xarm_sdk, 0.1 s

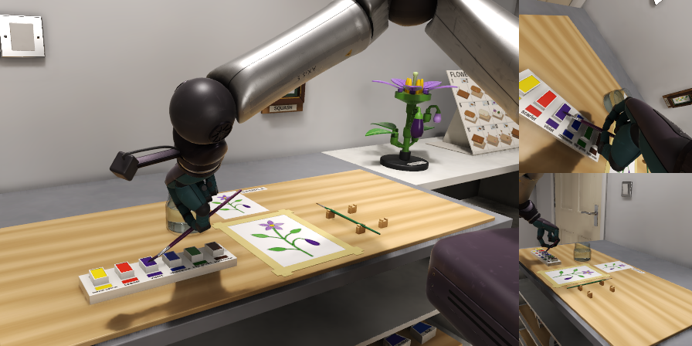R 362 422 70, 11 -26 -96, 94 33 1, 0, tips 17 37 106, 19 53 109, 7 44 65, -10 42 58, -21 40 53. Base. Camera -306 469 359, 94 -20 -28, -19 -98 4
arm.set_servo_cartesian([362.5, 421.9, 69.6, 179.1, 16.5, 109.3])
arm.set_gripper_position(0)
arm.move_thumb(17.5, 36.9, 106.4)
arm.move_index(19.3, 52.6, 108.5)
arm.move_middle(6.5, 44.2, 64.6)
arm.move_ring(-10.4, 42.4, 57.7)
arm.move_little(-21.0, 39.9, 53.3)
base.move(0.0, 0.0, 0.0)

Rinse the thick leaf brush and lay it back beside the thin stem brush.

arm.set_servo_cartesian([366.2, 423.6, 76.3, 179.1, 16.5, 109.3])
arm.set_gripper_position(5)
arm.move_thumb(17.7, 40.3, 105.0)
arm.move_index(20.0, 48.5, 106.2)
arm.move_middle(6.5, 44.4, 65.3)
arm.move_ring(-10.6, 42.6, 57.2)
arm.move_little(-20.3, 39.9, 53.6)
base.move(-0.2, -0.1, 0.0)
